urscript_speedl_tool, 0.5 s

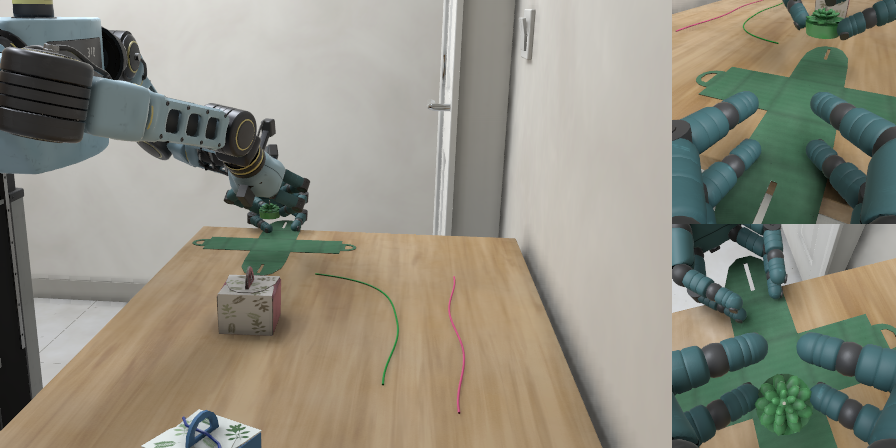R -94 316 1219, 27 67 69, 93 0 -37, 14, tips 19 -16 107, 19 15 107, -19 23 109, -19 -23 109. L -93 360 1303, 24 21 -95, -97 0 -24, 32, tips 19 24 131, 19 -24 131, -19 -24 131, -19 24 131. Base. Camera 1237, 0 27 96, 100 -1 0

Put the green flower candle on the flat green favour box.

speedl(in_tool([-0.037, -0.015, 0.095, 0.02, 0.02, -0.01]), a=5) # right
rq_move(222) # right
set_thumb([0.000, 0.000, 0.000]) # right
set_index([0.000, 0.000, 0.000]) # right
set_middle([0.000, 0.000, 0.000]) # right
set_ring([0.000, 0.000, 0.000]) # right
speedl(in_tool([0.000, 0.000, 0.000, 0.00, 0.00, 0.00]), a=5) # left
rq_move(182) # left
set_thumb([0.000, 0.000, 0.000]) # left
set_index([0.000, 0.000, 0.000]) # left
set_middle([0.000, 0.000, 0.000]) # left
set_ring([0.000, 0.000, 0.000]) # left
set_base([0.000, 0.000, 0.000])
